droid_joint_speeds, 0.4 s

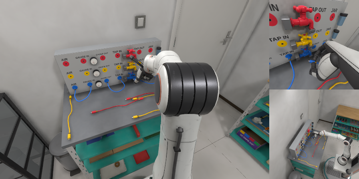R joints 23 12 104 9 26 16, 705 -192 66, 32 34 -88, 67 -74 -4, 0, tips 25 52 154, 28 80 157, 9 64 89, -14 61 79, -31 60 72. Torso joints 357. Base. Head -23 38. Camera 20 121 586, 72 -31 -62, -40 -92 0

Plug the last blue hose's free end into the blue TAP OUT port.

[-0.05, 0.30, -0.48, -0.81, 0.58, 1.27, 1.00, 0.000, 0.000, 0.000, 0.000, 0.000, 0.000, 0.000, 0.000, 0.000, 0.000, 0.000, 0.000, 0.000, 0.000, 0.000, 0.000, 0.000, 0.000, 0.000, 0.00, 0.00]
